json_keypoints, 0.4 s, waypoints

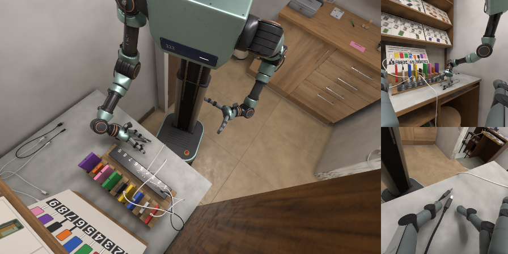R 367 -138 880, -24 74 -63, 77 54 34, 63, tips 0 -13 146, 12 104 128, -12 31 147. L 165 170 1047, 56 -80 20, -81 -58 -5, 126, tips 0 96 132, 12 -103 128, -12 -103 128. Base. Camera 666 128 1848, -44 -3 -90, -32 94 12
{"right": {"points": [396.0, -226.0, 955.5, 334.8, -160.4, 865.5, 398.8, -115.0, 893.8], "thumb": [0.0, -13.0, 145.6], "index": [11.5, 103.7, 128.2], "middle": [-11.5, 31.5, 146.6]}, "left": {"points": [97.7, 266.5, 1023.0, 105.4, 127.8, 1043.7, 224.3, 212.3, 1050.5], "thumb": [0.0, 96.1, 132.4], "index": [11.5, -103.3, 128.0], "middle": [-11.5, -103.3, 128.0]}, "base": [0.0, 0.0, 0.000]}

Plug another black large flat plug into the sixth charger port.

{"right": {"points": [404.3, -220.9, 948.4, 339.2, -151.9, 864.1, 400.8, -106.0, 894.6], "thumb": [0.0, -12.1, 145.5], "index": [11.5, 103.6, 128.3], "middle": [-11.5, 31.3, 146.7]}, "left": {"points": [98.0, 266.6, 1023.2, 105.7, 127.8, 1043.7, 224.6, 212.3, 1050.5], "thumb": [0.0, 96.0, 132.5], "index": [11.5, -103.4, 127.9], "middle": [-11.5, -103.4, 127.9]}, "base": [0.1, 0.0, 0.000]}
